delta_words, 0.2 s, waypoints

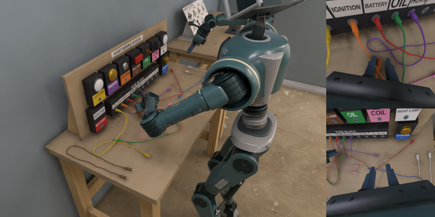R 155 604 1416, -50 86 13, 25 0 97, 28. L -130 846 1137, -34 75 56, 86 1 50, 24. Base. Camera 882, 0 59 81, 100 1 0

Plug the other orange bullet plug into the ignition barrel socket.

R right 0 L right 2 down 17 near 2 tipaway 0 close 1 B500500500
